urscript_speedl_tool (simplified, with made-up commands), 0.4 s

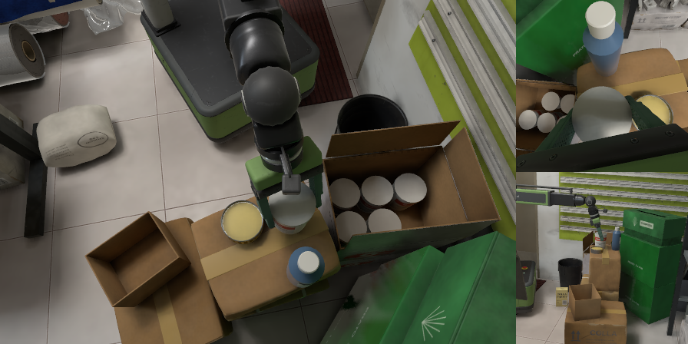R 35 599 167, 14 94 -31, -92 0 -40, 83. Camera 1206, -4 93 37, 100 5 0

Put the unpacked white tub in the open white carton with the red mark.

speedl(in_tool([0.019, 0.000, -0.055, 0.00, 0.00, 0.00]), a=5)
rq_move(76)
